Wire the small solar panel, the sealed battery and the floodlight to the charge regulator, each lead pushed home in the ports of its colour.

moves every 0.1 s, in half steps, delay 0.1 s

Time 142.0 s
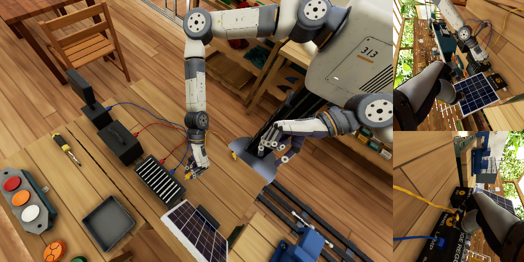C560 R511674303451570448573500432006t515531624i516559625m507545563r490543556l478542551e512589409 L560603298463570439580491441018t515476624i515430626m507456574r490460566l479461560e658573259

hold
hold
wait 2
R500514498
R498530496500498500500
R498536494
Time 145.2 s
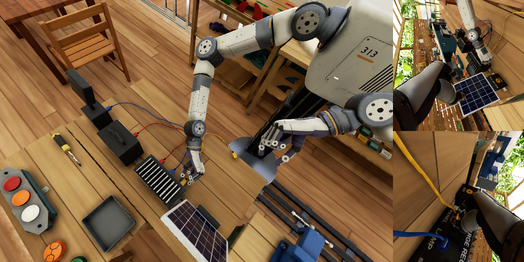C560 R506682298441549436578511438005t517532624i516558625m507545563r490543556l478542551e526617414 L560603298463570439580491441018t515476624i515430626m507456574r490460566l479461560e658574259

R475490481506500500500
R473492479506500500500
R477498483506500498500
R477498487504500500500
R477500487502500502500
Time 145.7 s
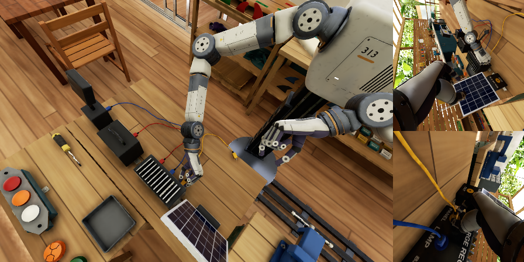C560 R505681296443554438579514440004t520533624i516559625m507545563r490543556l478542551e521611410 L560603298463570439580491441018t515476624i515430626m507456574r490460566l479461560e659574259

R475502485
R479502487498504500500
R490504494494508494500
R492504496494508494500
R492504496
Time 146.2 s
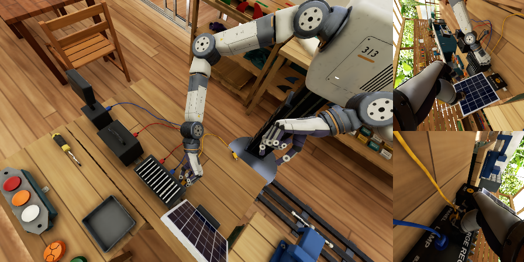C560 R505681296443554438578512438004t519533624i516559625m507545563r490543556l478542551e522613411 L560603298463570439580491441018t515476624i515430626m507456574r490460566l479461560e659574259

R492504496t501531486
hold
hold
R494504498t501524491i505476490
R496504500t500508498i501491498
R496504500t500499500i500501500
